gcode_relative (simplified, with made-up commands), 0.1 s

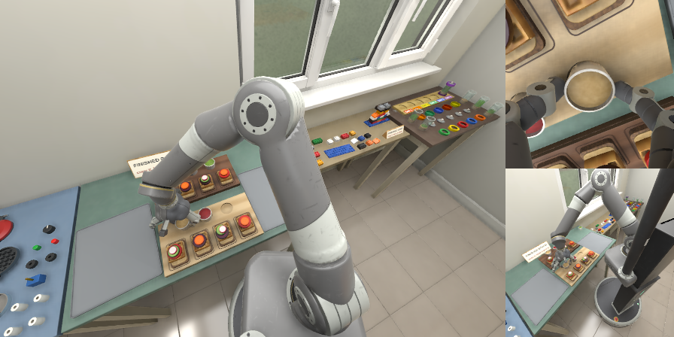R 296 454 50, 1 5 -100, 7 100 5, 52, tips 0 -39 176, 30 107 169, 0 37 178, -30 108 170. Base. Camera 15 160 778, 61 2 -79, 4 -100 0

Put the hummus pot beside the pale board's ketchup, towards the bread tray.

G91 G1 X0.0 Y0.0 Z0.0 A0.0 B0.0 C0.0 S58.7
M100 (thumb) 0.0 -1.9 0.0
M100 (middle) 0.0 1.5 0.0
